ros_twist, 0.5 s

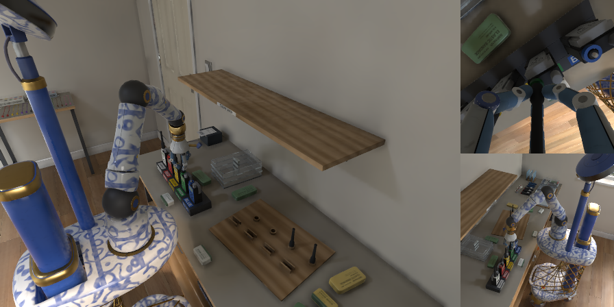R 387 302 170, 0 0 -100, -91 -42 0, 16, tips 0 -16 146, 13 8 147, -14 8 147. Base. Camera -4 -787 915, 44 73 -51, 85 -53 -2

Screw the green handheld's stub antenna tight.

twist: {linear: {x: 0.000, y: 0.000, z: -0.001}, angular: {x: 0.00, y: 0.00, z: -0.84}}
gripper: {position: 0.000}
thumb: {thumb_x: 0.000, thumb_y: 0.006, thumb_z: -0.001}
index: {index_x: -0.009, index_y: -0.004, index_z: -0.004}
middle: {middle_x: 0.006, middle_y: -0.006, middle_z: -0.004}
cmd_vel: {linear: {x: 0.000, y: 0.000}, angular: {z: 0.000}}
